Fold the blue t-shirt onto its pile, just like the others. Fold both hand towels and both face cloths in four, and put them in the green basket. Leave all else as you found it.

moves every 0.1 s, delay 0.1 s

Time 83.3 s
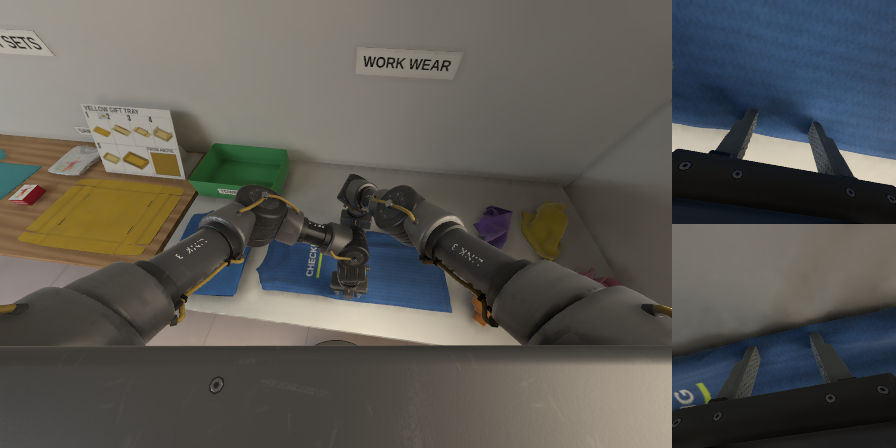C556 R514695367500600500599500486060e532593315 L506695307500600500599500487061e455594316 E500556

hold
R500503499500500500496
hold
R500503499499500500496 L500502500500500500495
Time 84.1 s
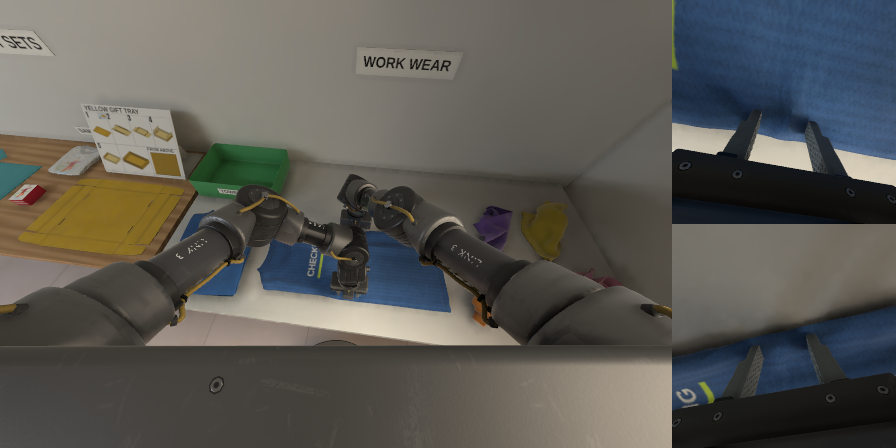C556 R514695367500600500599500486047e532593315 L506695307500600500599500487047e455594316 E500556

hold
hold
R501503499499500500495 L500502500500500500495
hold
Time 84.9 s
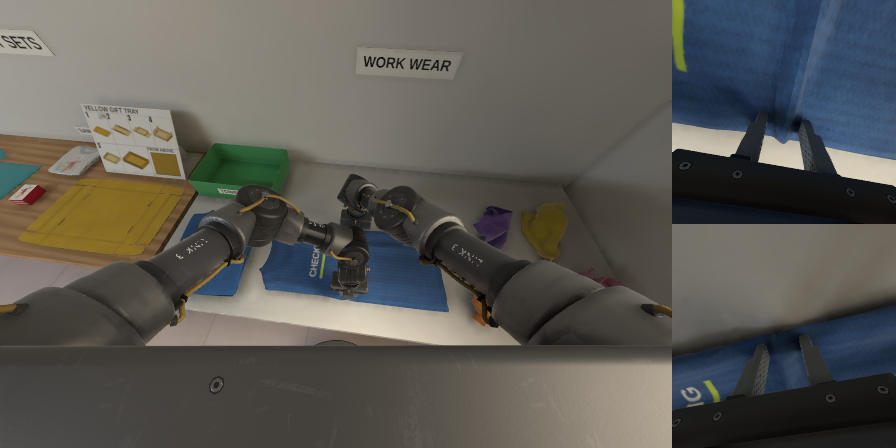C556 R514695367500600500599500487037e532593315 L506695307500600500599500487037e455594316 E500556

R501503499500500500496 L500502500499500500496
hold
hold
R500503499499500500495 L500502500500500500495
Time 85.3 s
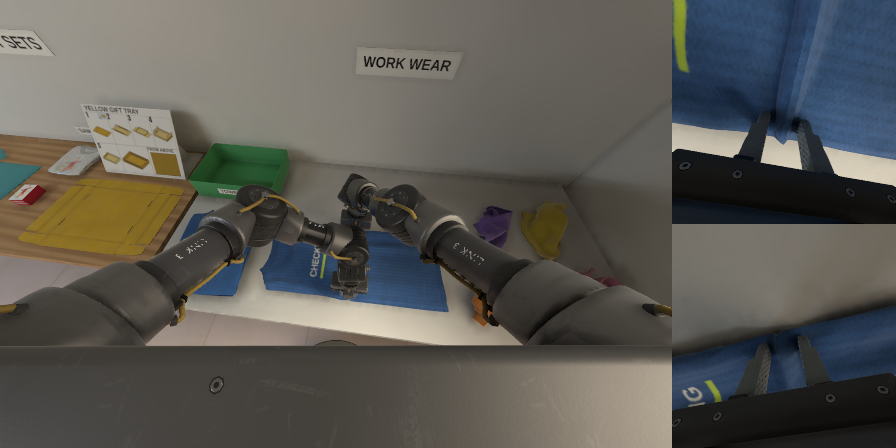C556 R514695367500600501599500486033e532592316 L506695307500600500599500487034e455594316 E500556

hold
R500503498
R501503498500500500494 L499502500500500500494
hold
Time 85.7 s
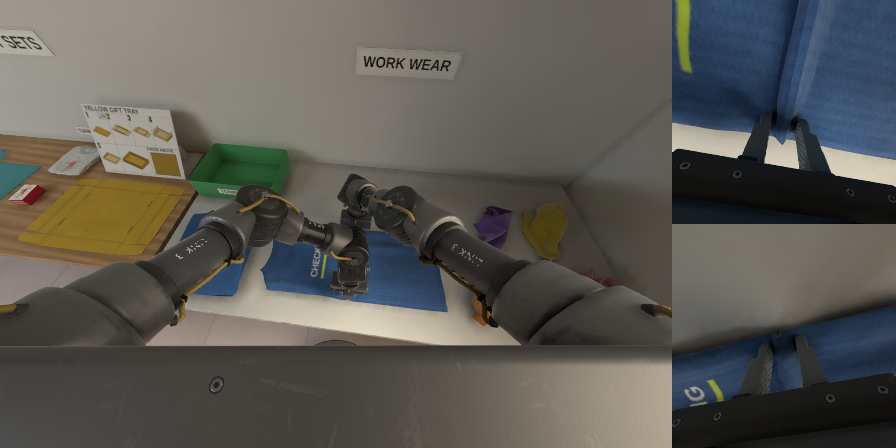C556 R514695367500600500599500486023e532592315 L506695307500600500599500487024e455594316 E500556

hold
R500503499499500500496 L500502500500500500496
hold
hold
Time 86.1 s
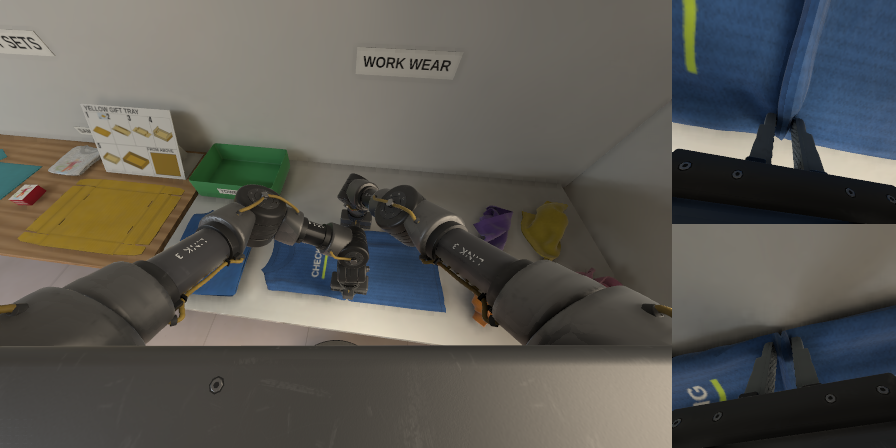C556 R514695367500600500599500486019e531593315 L506695307500600501599500487020e455594316 E500556

R501503499500500500494 L500502500499500500493
hold
hold
R501503499500500500496 L500502501500500500497
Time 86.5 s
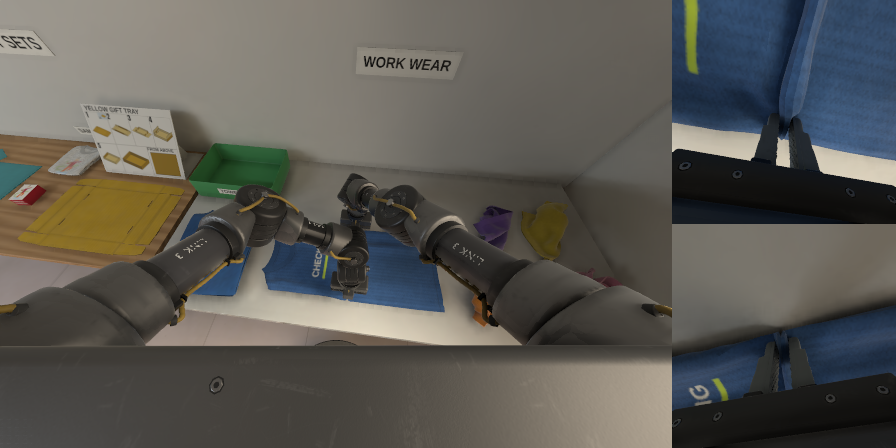C556 R514695367500600500599500487014e532593315 L506695307500600500599500486014e455594316 E500556

L500502501500500500496
hold
hold
R501503499499500500495 L500502500500500500490
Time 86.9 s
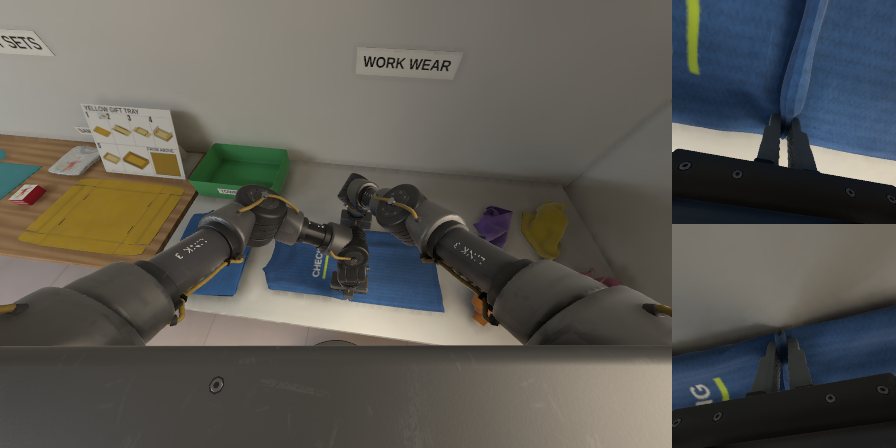C556 R514695367500600501599500487011e532592316 L506695307500600500599500486010e455594316 E500556

R501503499499500500495
hold
hold
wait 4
R501500499 L500499500
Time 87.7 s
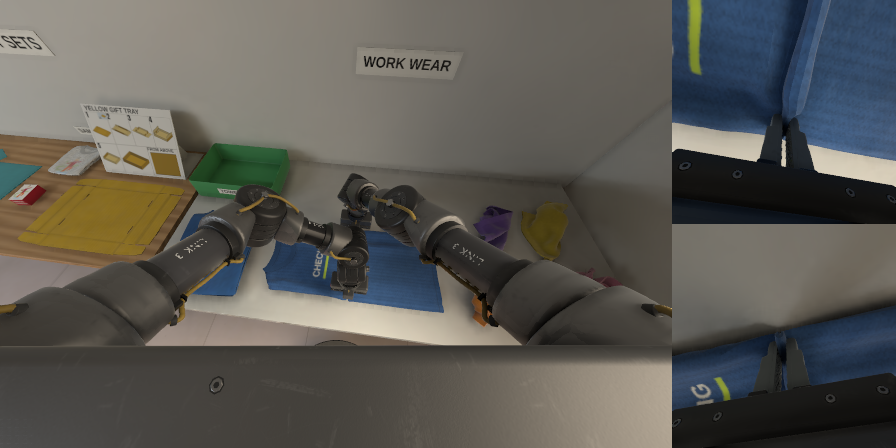C556 R514695367500600500599500487008e532593315 L506695307501600501599500486006e455594316 E500556

R501496499 L499495500
R501490500 L499489501
R500484501 L500484501
R499481501 L500482500
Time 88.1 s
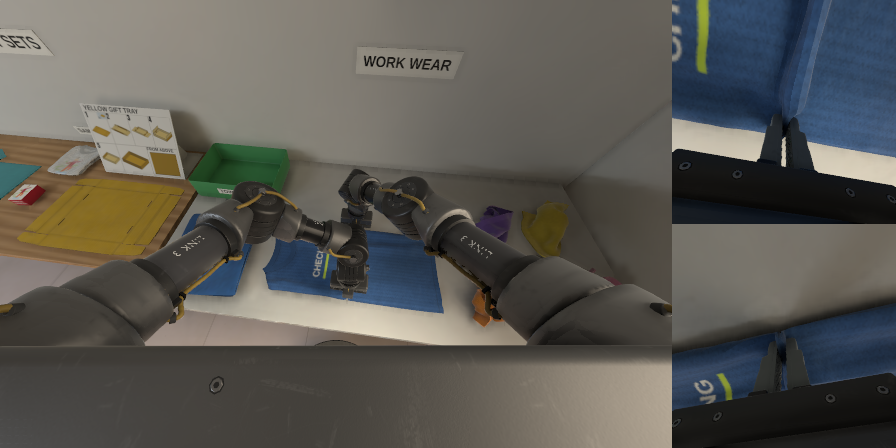C556 R514692367500600500599500487008e536588319 L506691307501600500599499486006e454591317 E500556

R499480501 L499482500
R499480501 L498481501
R500481502 L499482501
R499482502 L499481502
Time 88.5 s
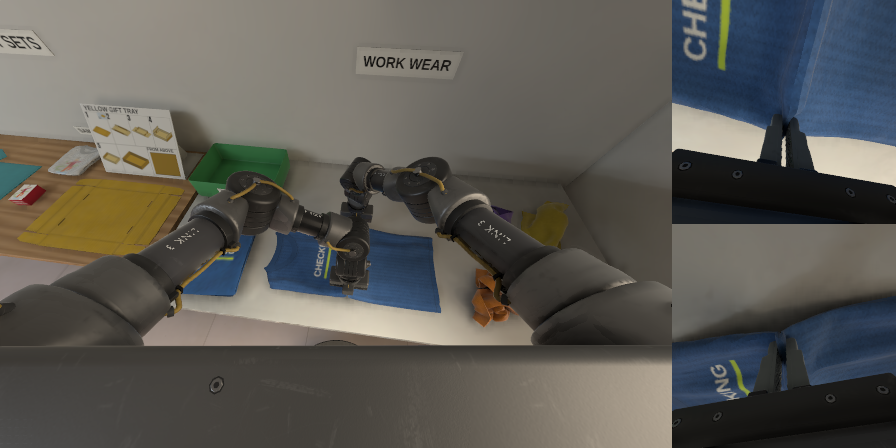C556 R514684367500600500599500487008e542580323 L506683307501600500599499486006e453586320 E500556

R499481502 L499481501
R499481501 L499481501
R499480501e506481507 L499481501
R499480501 L499480501
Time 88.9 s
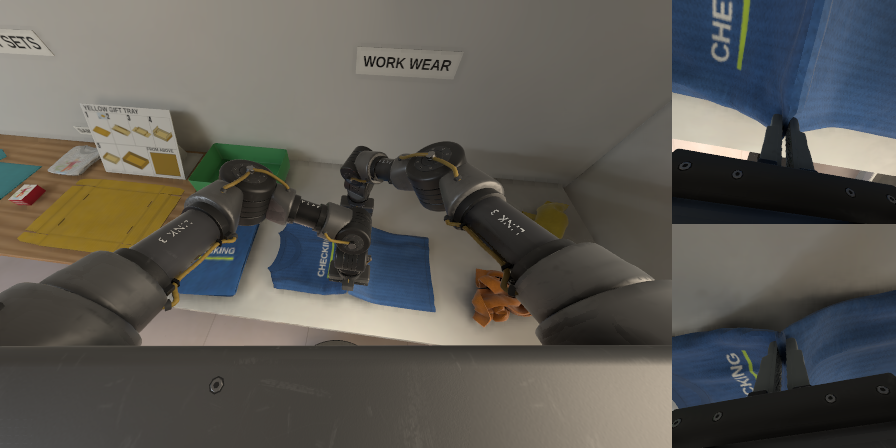C556 R514676368500600500599500487008e545574326 L505675308501600500599499486006e452581322 E500556

R499479502 L499479501
R499480502 L499480501e502479506
R499479502 L499479502e504472507
R499479502 L499479502e502474506
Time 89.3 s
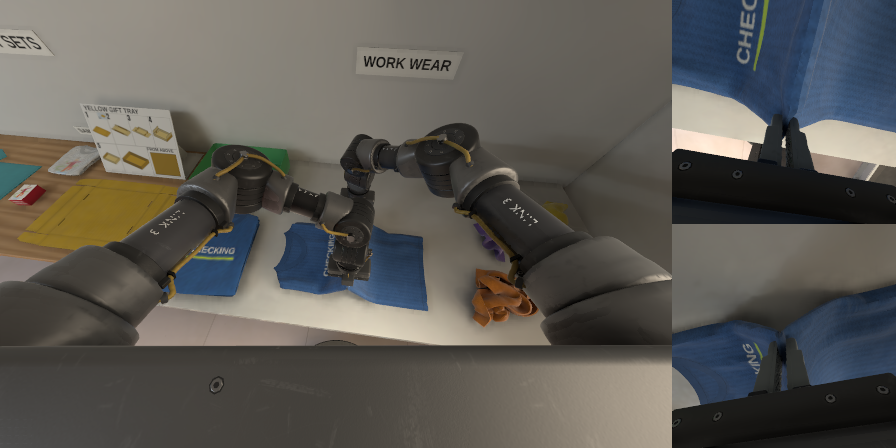C556 R513667369500600500599500487008e548567328 L505667309501600500599499486006e452573325 E500556

R499478502 L498479501e501480504
R498479501 L498479501e500478504
R497479502 L498479502e502473504
R497478502 L498478502
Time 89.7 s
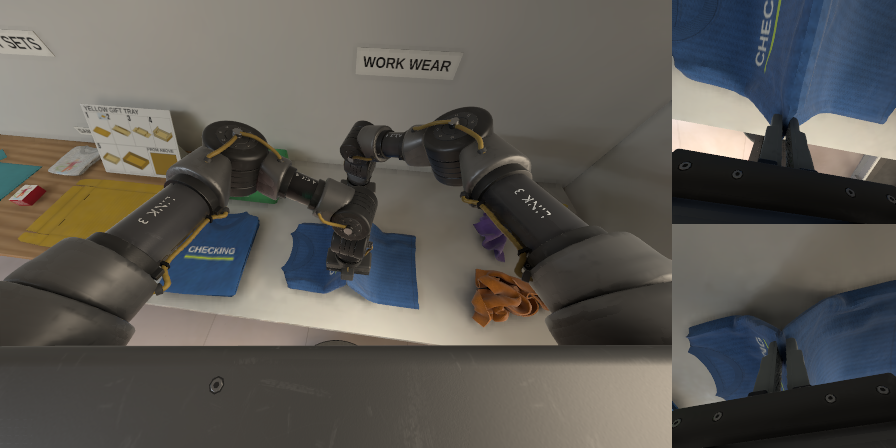C556 R512658370500600500599500487008e549560329 L504658310501600501599499486006e452563327 E500556

R498478503 L498478502499499501500
R498478502 L498478502
R498477502 L498478502500500500500
R498477502 L498478502e498476502
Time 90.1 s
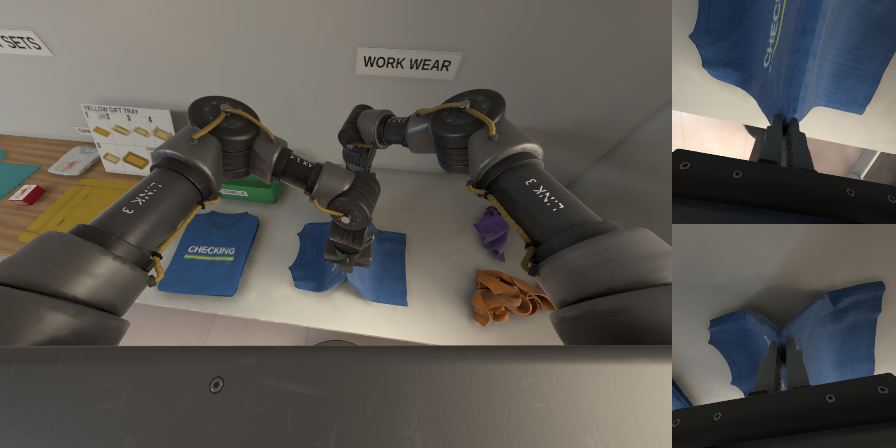C556 R511649371500600500599500487008e549554329 L503649310500600500599500487006e451555328 E500556

R498477503e501492500 L497477503e500468500
R498478502e498485500 L497477502e499472499
R498477502 L498476502e496477500
R497476502 L497477502
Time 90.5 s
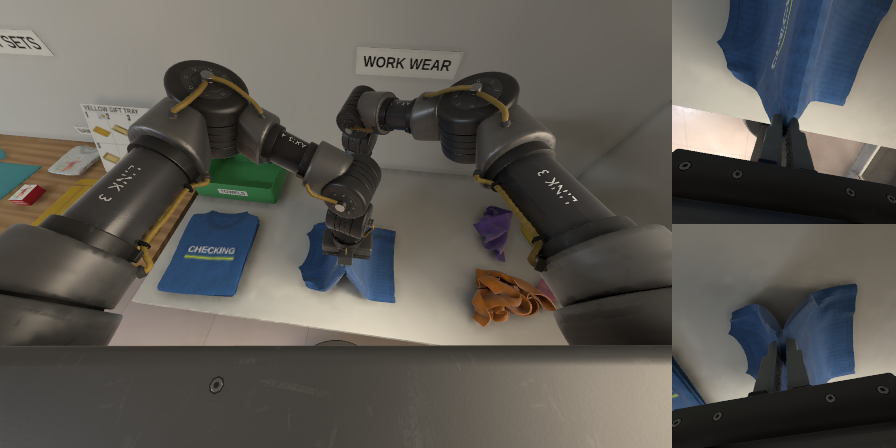C556 R510639372500600500599500487008e549547329 L502639311500600500599500487006e450544328 E500556

R497476503 L496477503
R497476503 L497477503
R497476503 L497476503e495473497
R497476503 L498475503e497468495
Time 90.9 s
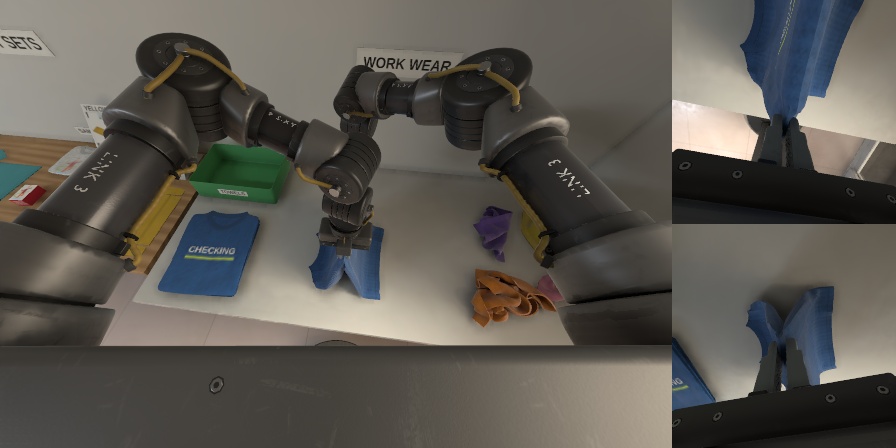C556 R510630373500600500599500487008e548541329 L501629313500600500599500487006e448535327 E500556

R497475502 L497475503e495471495
R497474502 L497475502
R496475503e492479495 L496475503
R496475504e490480495 L496475504
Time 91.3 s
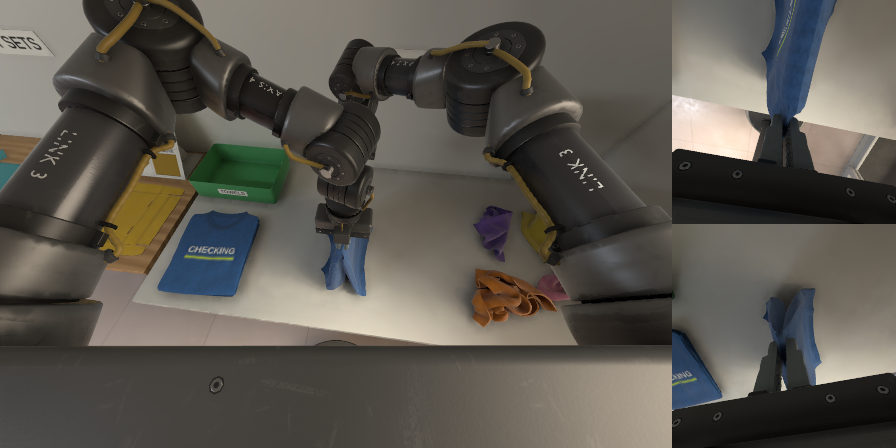C556 R508619375500600500599500487008e545534327 L500619314500600500599500487006e445524325 E500556

R496474503 L497475503
R497474503 L497474503
R497475503 L497475503
R497479503 L497479503
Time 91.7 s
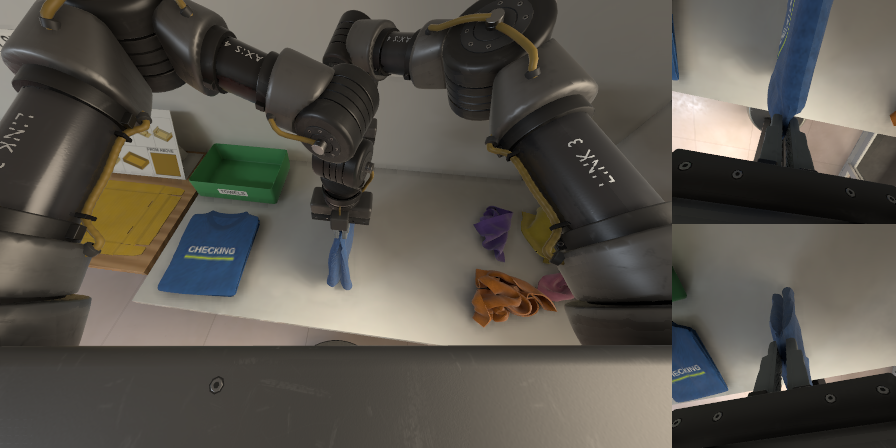C556 R507609376500600500599500487008e541528325 L498608315500600500599500487006e441517323 E500556

R497484502 L498485502
R499492501 L499492501
R500497500
hold
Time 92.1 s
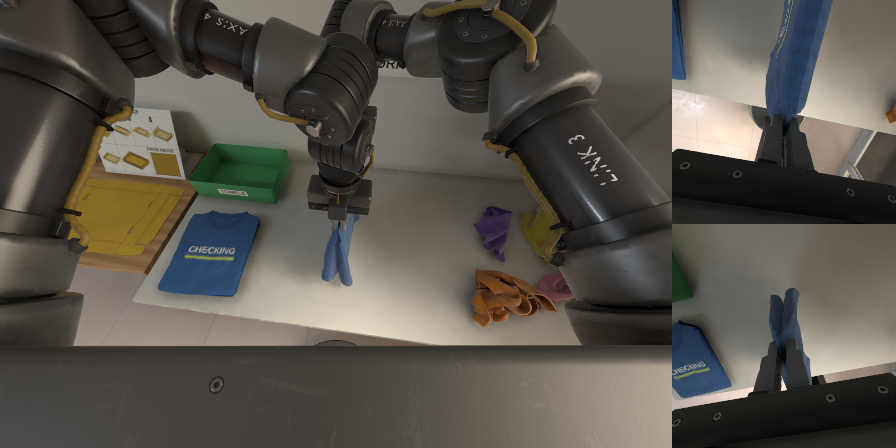C556 R506604377500600500599500487008e540526324 L498604316500600500599500487006e440514323 E500556

hold
hold
hold
hold
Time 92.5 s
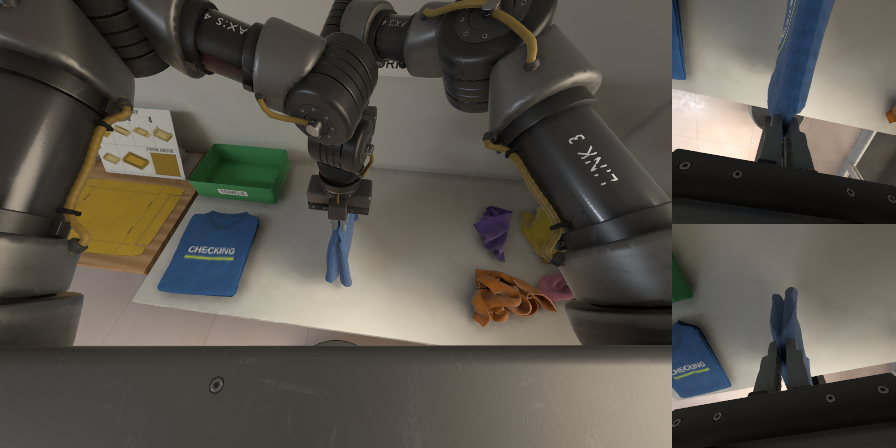C556 R506604377500600500599500487008e539526324 L498604316500600500599500487006e440514323 E500556

hold
hold
R503499500500503500500 L497499501500502500500
R506498499500506500500 L493498502500506500500
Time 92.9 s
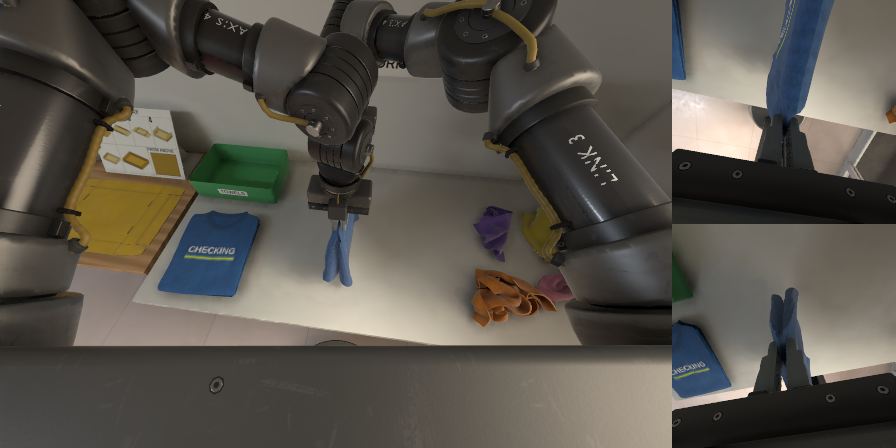C556 R506604377500600500599500485008e540526324 L497604316500600500599500486006e440514323 E500556

R509497499500510500500e511493500 L488497503500510500500
R511497499500513500500e513490500 L485497505500512500500
R512497498500514500500 L483497506500514500500
R512496498500514500500 L484497507500514500500
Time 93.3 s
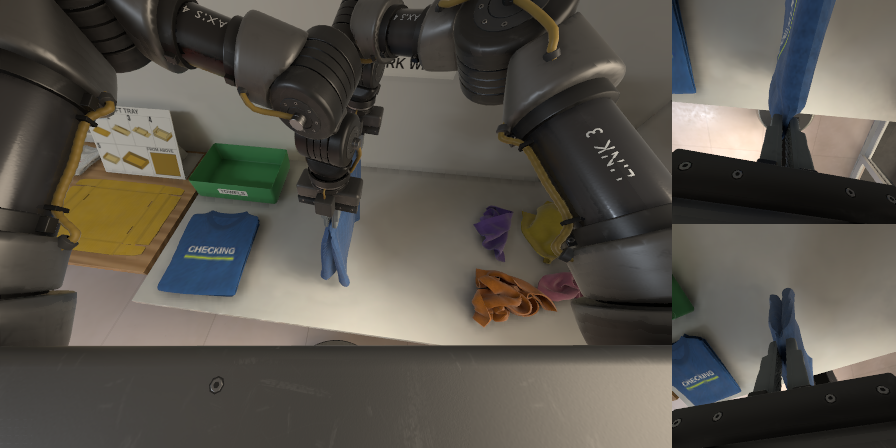C556 R511603376500600500595500469008e545523325 L492603318500600500595499469006e434513322 E500556

R512496497500514500500 L484497507500514500500
R512496497500515500500e514492499 L484496508500515501500
R512497495500514500500e515491499 L485496509500515501500
R511497494500514500500 L486496510500514500500
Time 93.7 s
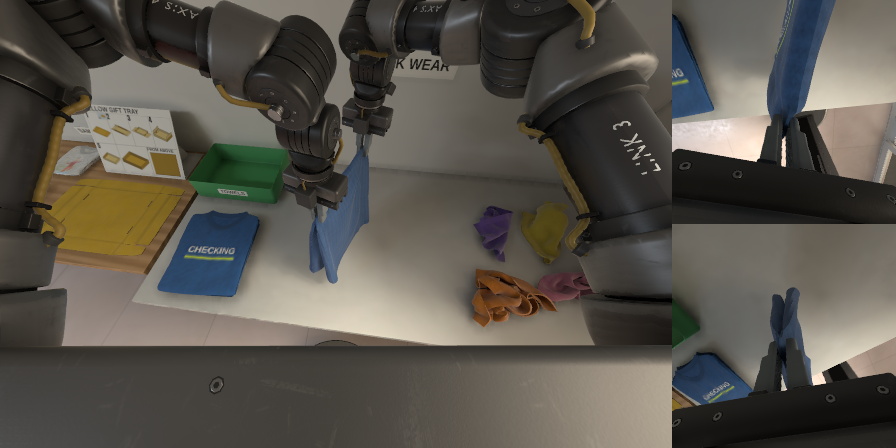C556 R516602375500600500587500450008e551520325 L485602322500600500587500450006e428511322 E500556

R510496494500514500500 L486497510500514500500
R510496494500514500500e513493499 L486497511500515500500
R510497493500514500500e514491498 L486497512501515500500
R510497492500515500500 L487497512501514500500
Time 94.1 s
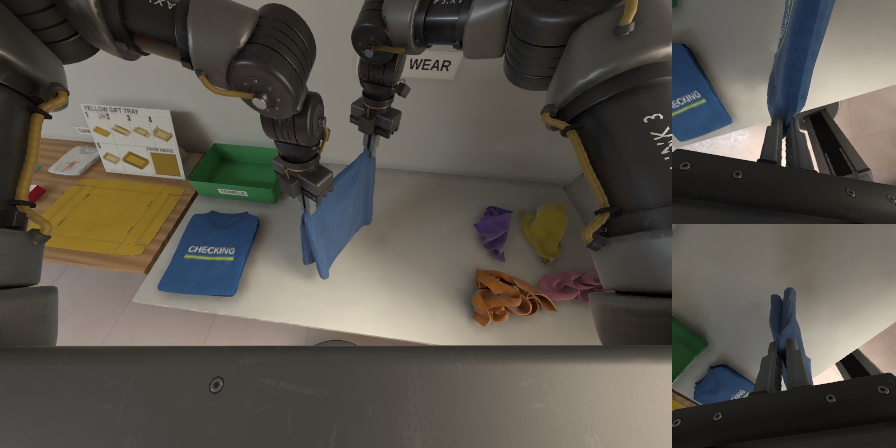C556 R520601372500600500575500434007e558518324 L479601326500600500575500433006e422510321 E500556

R508496491499515500500e513495498 L488497512500514500500
R508496491499514500500e512493497 L488496513500514500500
R507496490500514500500e513493497 L488496514500515500500
R507497490500514500500e514495498 L489497514500514500500
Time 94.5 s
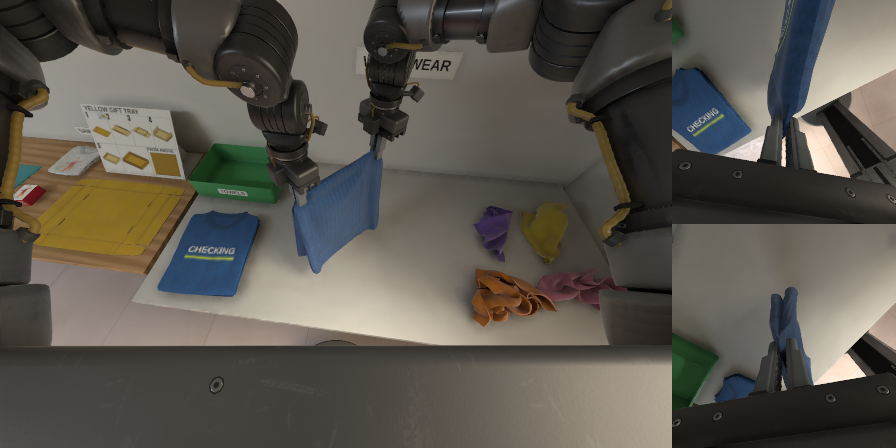C556 R523599369500600500560500420007e564515323 L474599332500600500560500420006e417509320 E500556

R506497490500514500500e512494497 L490497515500514500500
R506497490500514500500e510492496 L491497515501514500500
R505496489500514500500e510493496 L491497515501515500500
R504496488500515500500 L492496516500515500500
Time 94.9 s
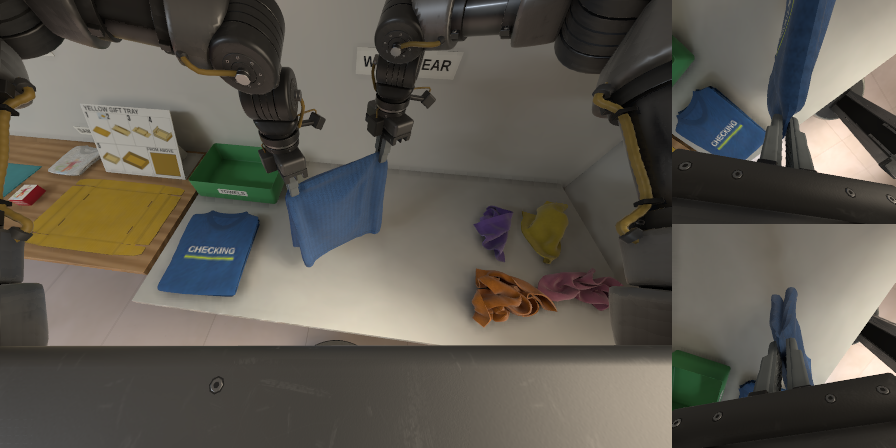C556 R526598364500600500542500409007e569512322 L470598339500600500542500409006e415508319 E500556

R503497488499514500500 L493496516500514500500
R503497488499514500500e508495497 L494497516500514500500e502494498
R502497488500514500500e507491495 L494497516500515500500
R501496487500514500500e506491495 L495496516501515500500
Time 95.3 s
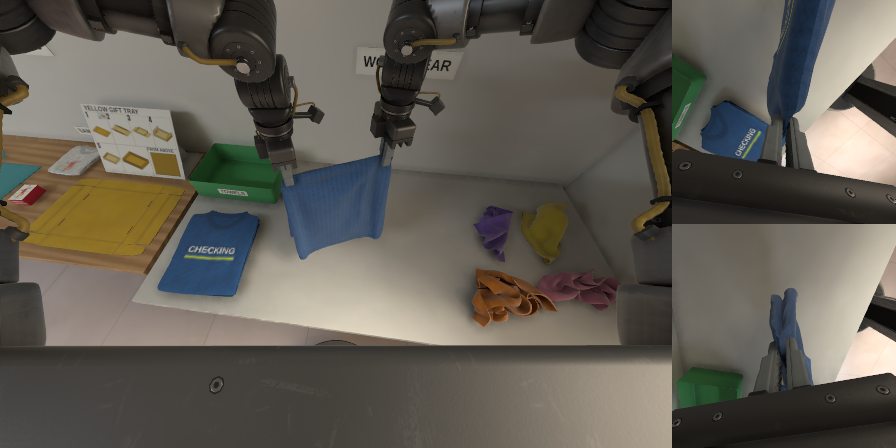C556 R527597359500600500523500403007e572511320 L467597345500600500522500403006e415507318 E500556

R500496487500514500500e507497497 L496496516501514500500
R500496488500514500500e507499499 L496496516500514500500
R500498490500512500500 L497498514500511500500
R500499493499509500500 L499498511500508500500
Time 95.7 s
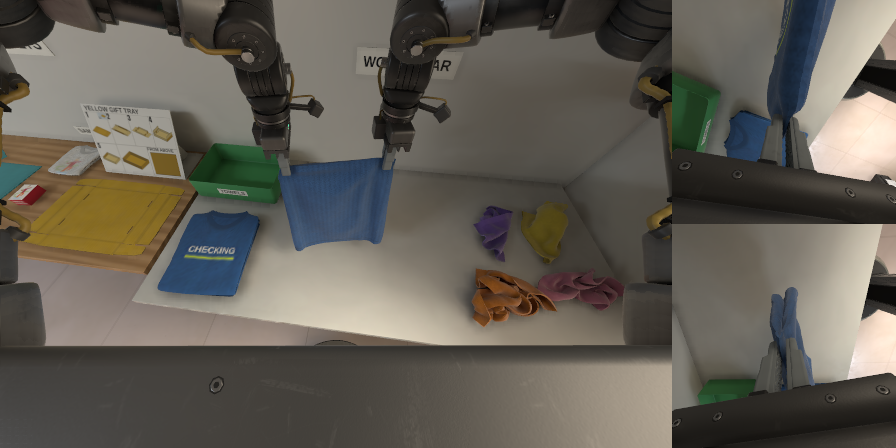C556 R527596355500600500503500400007e575510320 L466596352501600500504500400006e417506318 E500556

R500499496 L500499505500505501500
hold
L499500499
hold
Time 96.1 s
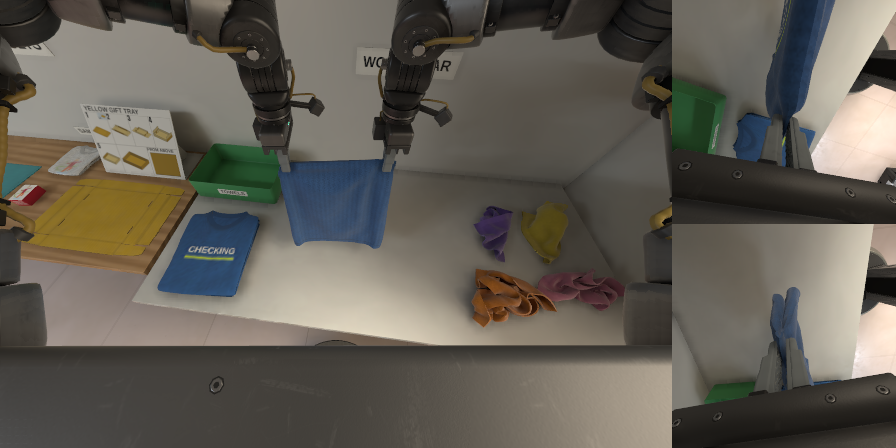C556 R527596354500600499500499400007e575510320 L466596354500600500499500400006e418506318 E500556

hold
hold
hold
hold
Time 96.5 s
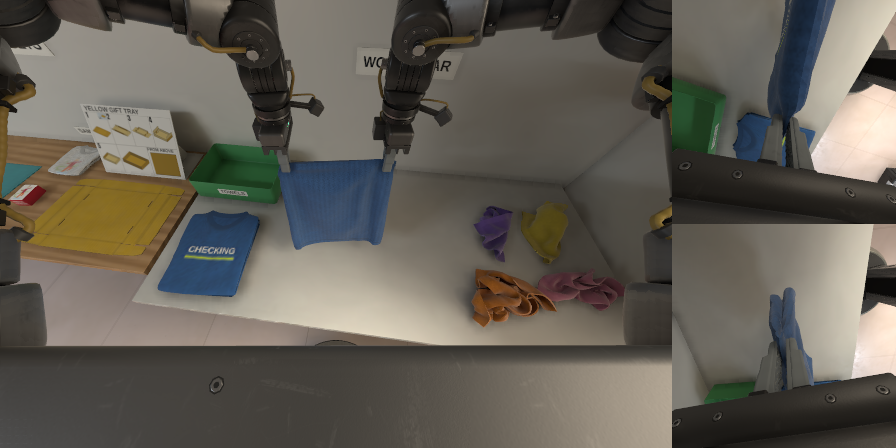C556 R527596354500600499500499400007e576510320 L466596354500600500500500400006e418506318 E500556

hold
hold
hold
hold
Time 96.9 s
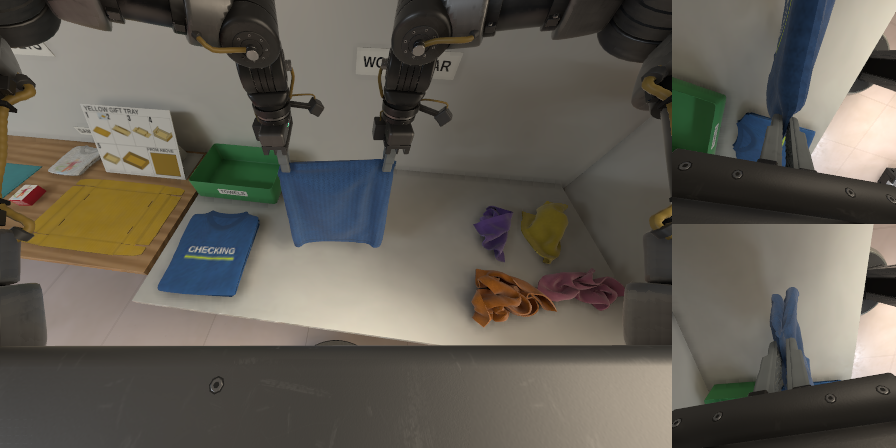C556 R527596354500600499500499400007e576510320 L466596354500600500500500400006e418506318 E500556

hold
hold
hold
hold
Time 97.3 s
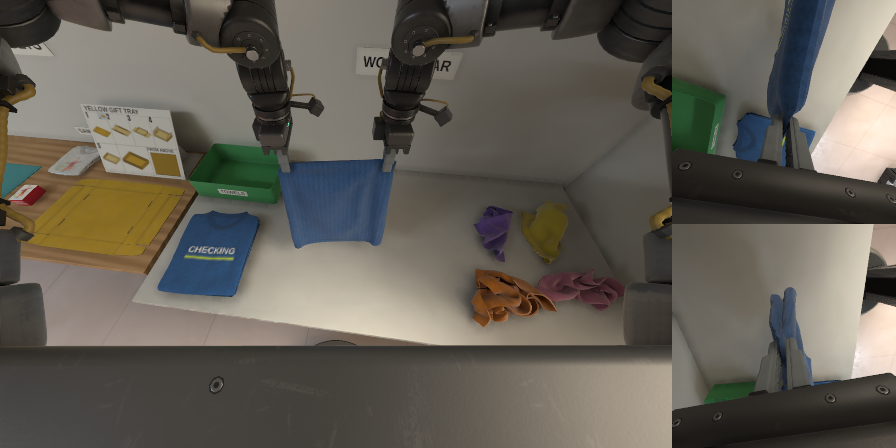C556 R527596354500600499500499400007e575510320 L466596354500600500500500400006e418506318 E500556

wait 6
B500500501
B500500506
B500500513
B500500520
R498500500 B500500527
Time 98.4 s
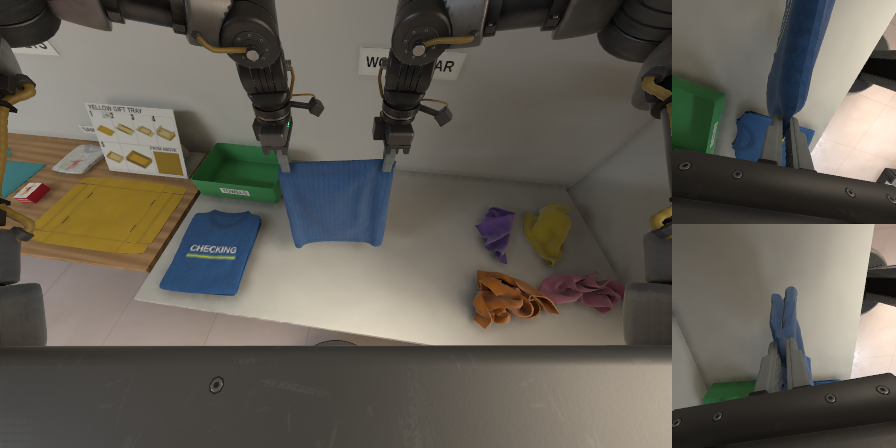C556 R527596354500600499500499400007e574510320 L465596354500600500500500400006e417506317 E500556

R497500500 L498499499500500499500 B500500534
L498499499 B500500541
B500500546
R499499499 L499500500 B500500552
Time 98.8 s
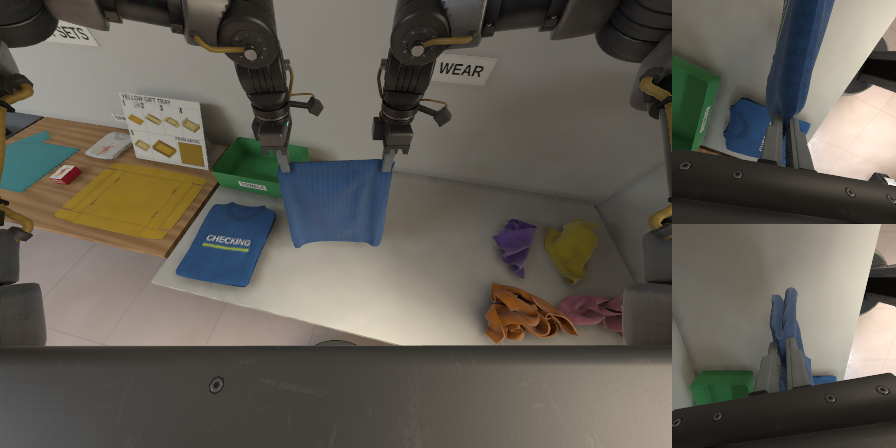C556 R526596354500600499500499400007e573510321 L465596353500600500500500400006e415506316 E500556

B500500558
B500500562
R499499500501500500500 L499499499 B500500568
B500500572
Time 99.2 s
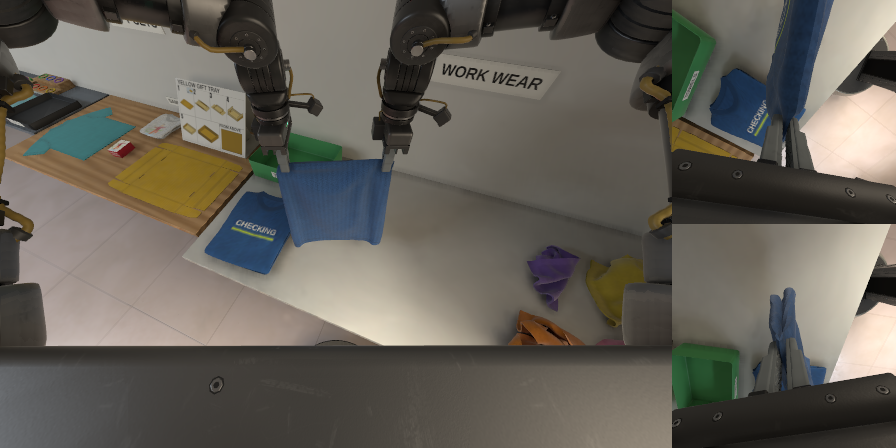C556 R526596354500600499500499400007e572510322 L465596354500600500500500400006e414506316 E500556

R499499499 B500500576
B500500578
L499500499500499500500 B500500581
B500500583
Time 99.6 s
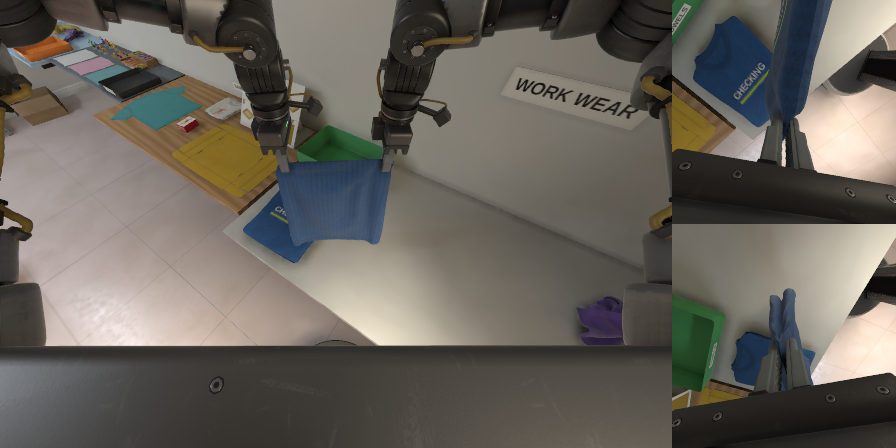C556 R526596354500600500500500400007e572510322 L465596353500600500499500400006e414506315 E500556

B500500585
R499499499500499500500 B500500585
B500500587
B500500585
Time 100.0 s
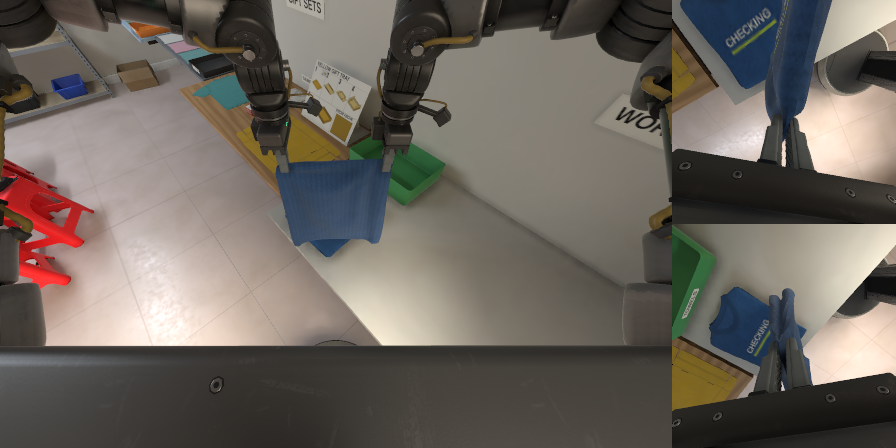C556 R526596354500600500500500400007e572510322 L465596353500600500500500400006e414506315 E500556

B500500585
B500500585
B500500581
L500499499 B500500578
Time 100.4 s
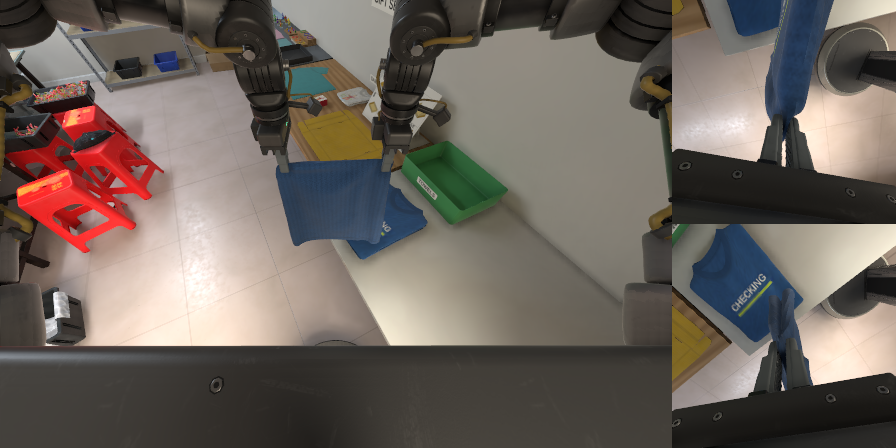C556 R526596354500600500500500400007e572510322 L465596353500600500500500400006e414506316 E500556

B500500576
R501500499 B500500573
B500500566
L501499499 B500500562
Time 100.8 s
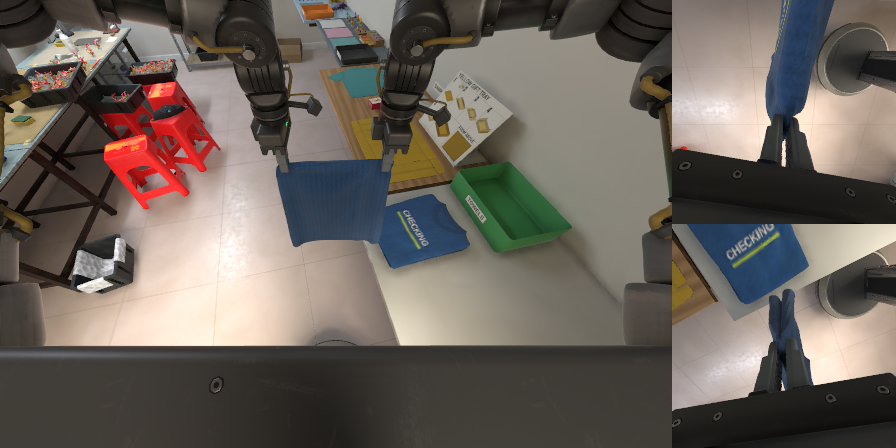C556 R526596354500600500500500400007e573510322 L465596353501600500500500400006e415506316 E500556

B500500556
B500500552
B500500545
L501500500 B500500540
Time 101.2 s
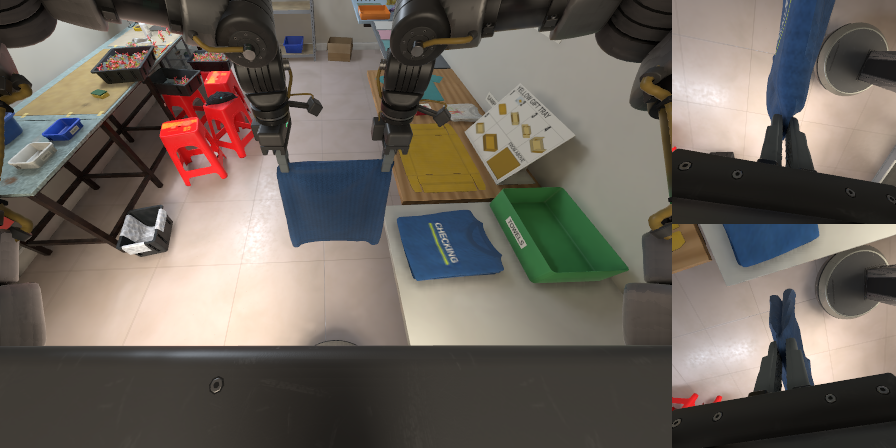C556 R526596354500600500500500400007e574510321 L465596353500600500500500400006e416506317 E500556

R501499500 B500500533
B500500526
L502499500 B500500520
R502500499 B500500512
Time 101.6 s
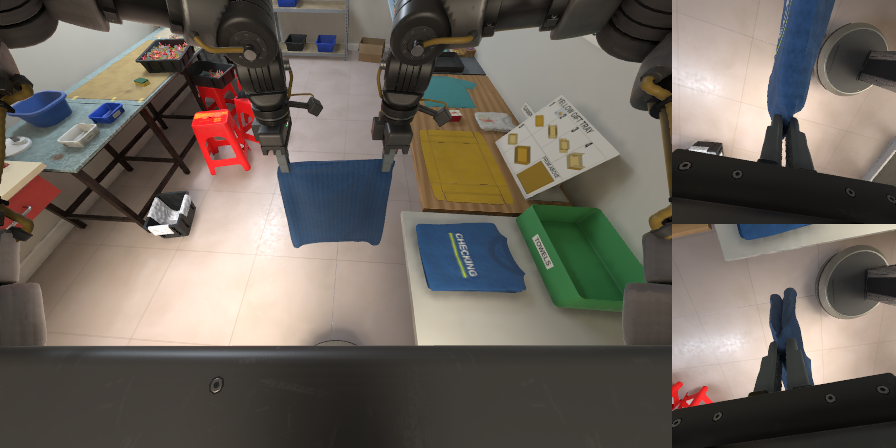C556 R526596354500600500500500400007e575510320 L465596353501600500500500400006e417506318 E500556

B500500506
R502500499 B503500501
B510500500
B518500499
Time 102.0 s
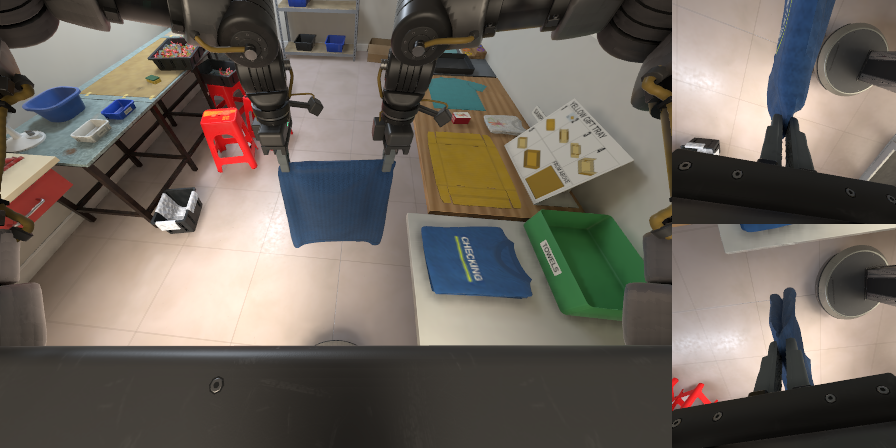C556 R527596354500600500500500400007e576510321 L465595354500600500500500400006e417506320 E500556

B525500500
L500502504 B533500500
B540500500
B546500500
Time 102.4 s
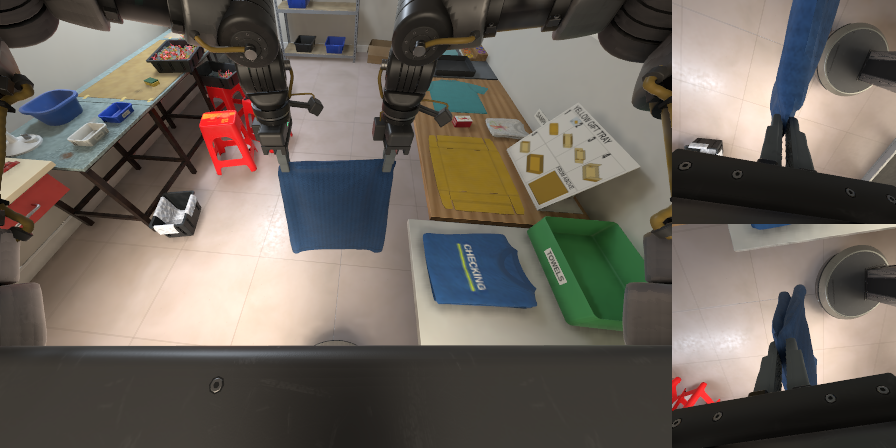C556 R527596354500600500500500400007e576510323 L466595354500600500500500400006e418506321 E500556

B550500500
B556500500
B560500500
B563500500
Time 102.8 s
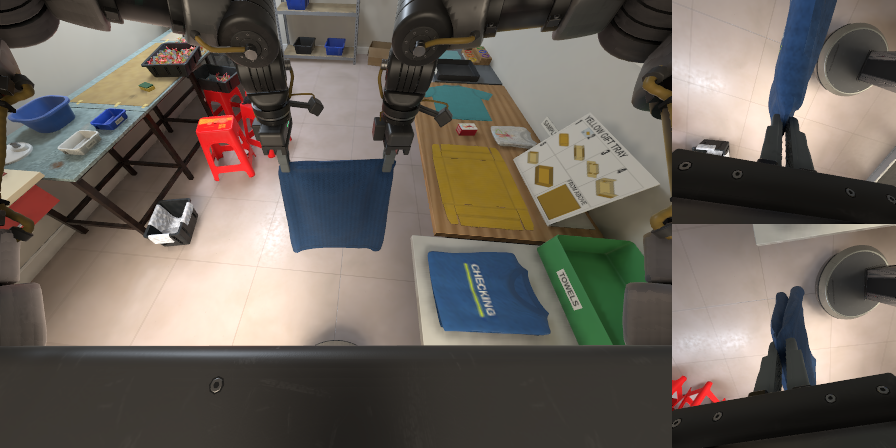C556 R527596354500600500500500400007e576510324 L466595354500600500500500400006e418506322 E500556

B566500500
B567500500
R500499499500500500500 B568500500
B567500500
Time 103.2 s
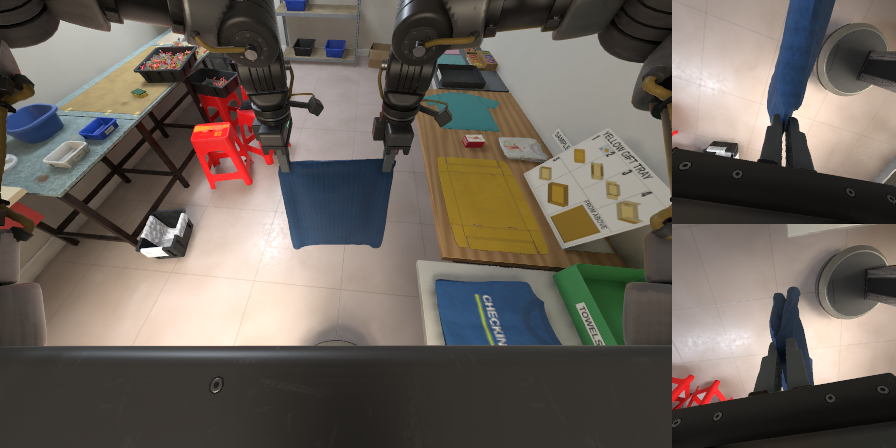C556 R527596354500600500500500400007e576510323 L466596353500600500500500400006e418506322 E500556

B565500500
R500499499 B564500500
B560500500
B557500500
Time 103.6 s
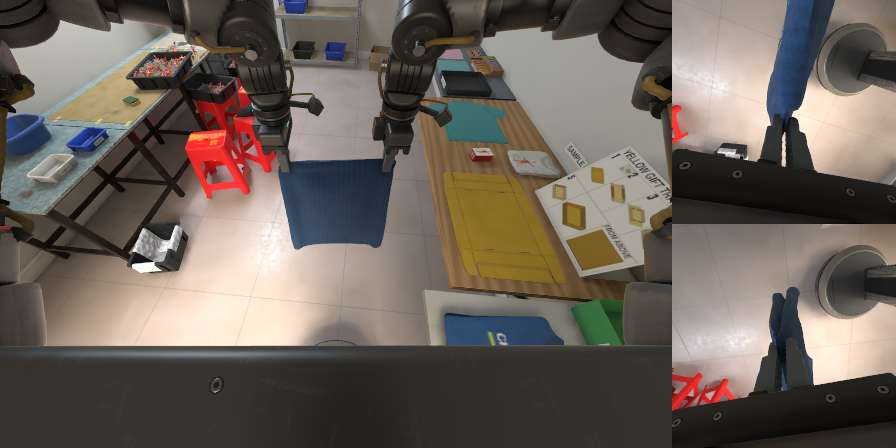C556 R527596354500600500500500400007e576510322 L466596353500600500500500400006e418506321 E500556

B553500500
B546500500
B539500500
B534500500
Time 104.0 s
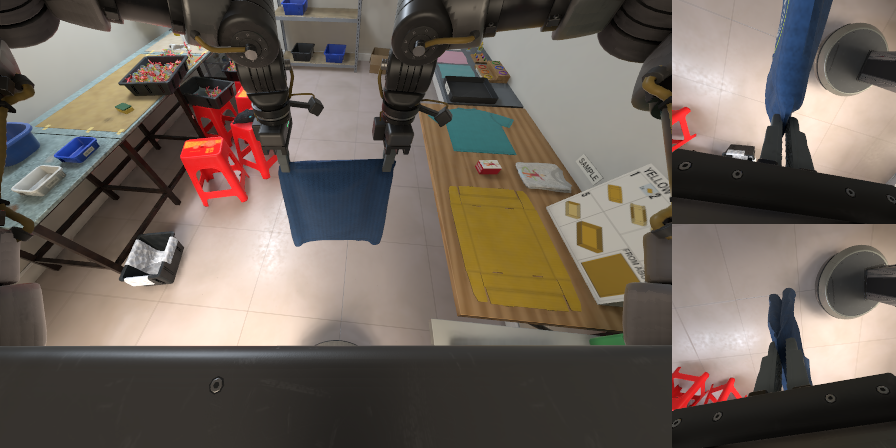C556 R527596354500600500500500400007e576510321 L466596353500600499500499400006e418506319 E500556

B527500500
B519500500
B511500500
hold
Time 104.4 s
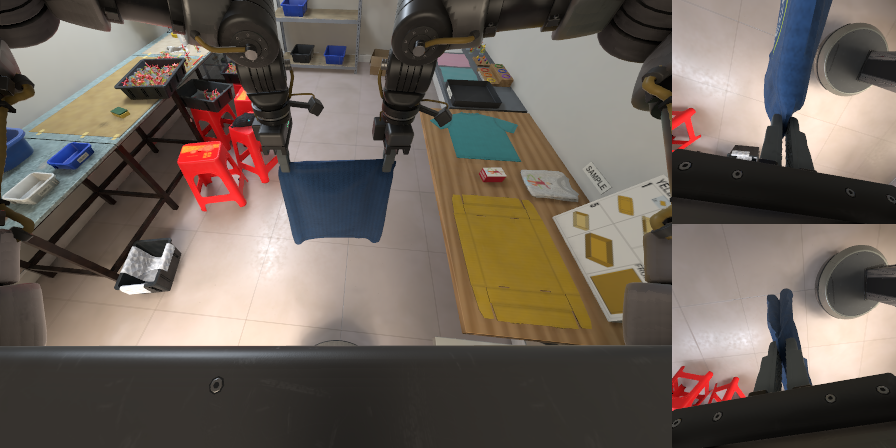C556 R527596354500600500500500400007e576510319 L466596353500600499500499400006e418506318 E500556

B500500496
B500500489
B500500481
B500500474
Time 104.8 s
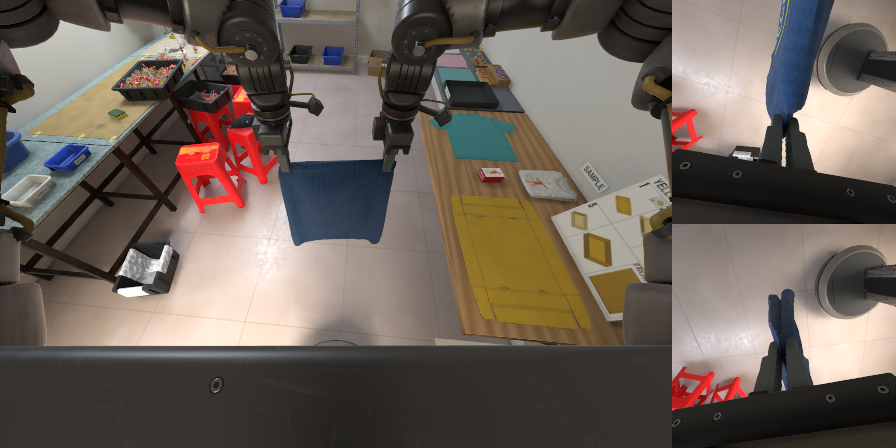C556 R527595354500600500500500400007e577510320 L466595354501600500500500400006e419506320 E500556

L502501502 B500500468
R502500500 L502500501 B500500461
B500500455
B500500449
